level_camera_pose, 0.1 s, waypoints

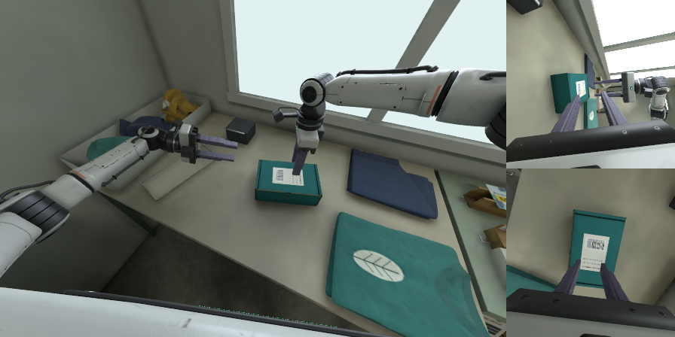R 147 428 390, 1 100 1, 12 -1 99, 48. L -71 397 425, 97 25 3, 25 -97 1, 50. Base. Head 7 49. Camera 574, 0 75 66, 100 0 0
R537607348501600501512499599048 L482599356597525503525403501050 B500500500 E500500

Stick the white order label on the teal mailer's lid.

R557597340500600500511500599080 L482600356597525503525403501050 E500499
